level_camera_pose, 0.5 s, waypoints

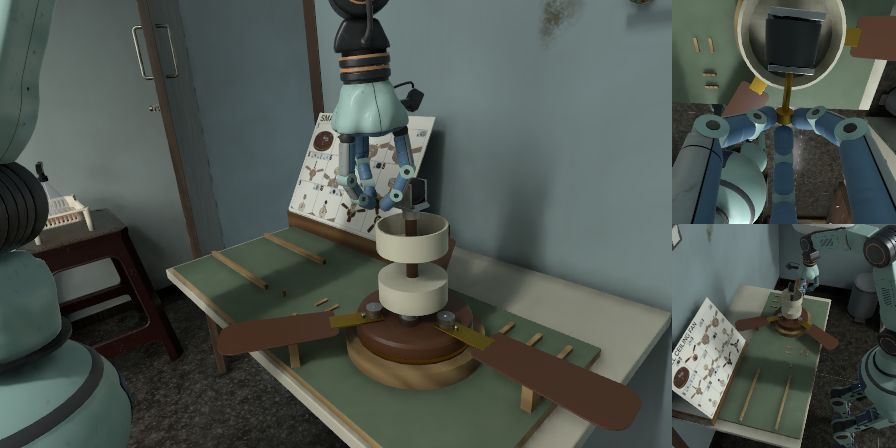R 37 165 526, 2 100 3, 21 2 -98, 9, tips 0 -15 146, 11 9 146, -8 4 142. Base. Camera 1198, -3 35 94, 100 8 0
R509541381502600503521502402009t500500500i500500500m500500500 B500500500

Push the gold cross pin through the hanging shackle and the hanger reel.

R511541383502600503521502402000t500506497i493492496
